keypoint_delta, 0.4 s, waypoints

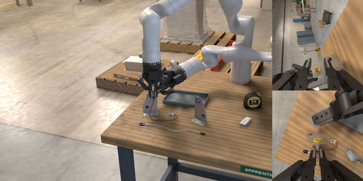R 27 646 1321, 0 100 0, 100 0 8, 7. L 36 664 1408, -86 25 -44, 27 96 2, 35. Camera 758, -3 43 90, 100 7 0

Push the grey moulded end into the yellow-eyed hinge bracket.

R500500502506500501492500500 L500500500495482500505518500
